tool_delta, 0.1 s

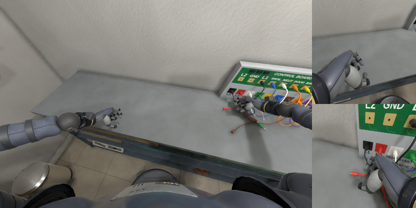R 515 553 409, -56 82 11, 19 0 98, 13, tips 17 27 106, 17 67 108, 7 44 74, -10 40 66, -21 39 59. L -194 507 280, 57 82 -8, -14 0 -99, 13, tips 17 -27 107, 17 -67 107, 7 -44 74, -10 -40 66, -22 -39 60. Base. Head -2 52. Camera 597, 0 79 62, 100 0 0

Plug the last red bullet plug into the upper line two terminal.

R499500500500500500499t500499500i500500500m500500500r500500500l501501501 L500500500500500500501t500500500i501500500m500500500r500500500l500500499 B500500500
